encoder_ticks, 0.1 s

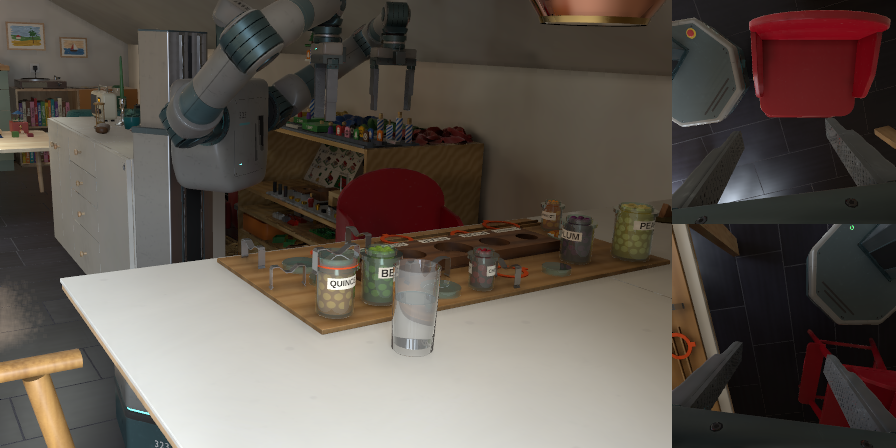R joints 122 38 -78 120 -52 104 -127, 406 -160 1009, 1 -2 -100, -58 82 -2, 100. L joints 139 52 -105 116 127 -100 18, 441 281 1002, -1 0 -100, 71 71 -1, 100. Torso joints 461. Base. Camera 1041 -1787 1171, -33 91 -24, 94 35 3
3440,2481,1162,3409,1458,3235,608,100,3627,2644,856,3366,3494,912,2249,100,461,0,0,2048

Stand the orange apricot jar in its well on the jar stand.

3440,2482,1162,3409,1458,3235,608,100,3628,2644,857,3367,3494,912,2250,100,461,17,-25,1969
